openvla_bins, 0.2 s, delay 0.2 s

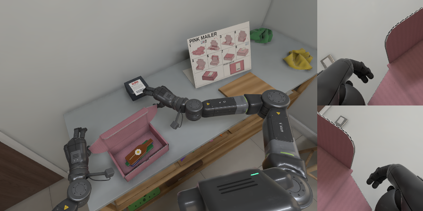R -43 -27 812, -60 10 80, -60 -71 -36, 61, tips 11 8 124, 24 84 125, 7 84 125, -10 40 66, -21 39 59. L -298 139 707, -18 -18 97, 25 94 22, 61, tips 10 -8 124, 24 -85 125, 6 -84 125, -10 -40 66, -21 -39 59. Base. Camera 1561, -8 -62 -78

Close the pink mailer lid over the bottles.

128 136 121 119 139 115 158 130 128 128 128 128 128 128 128 128 128 128 128 128 128 128 139 129 125 112 136 128 159 130 127 128 128 128 128 128 128 128 128 128 128 128 128 128 128 128 128
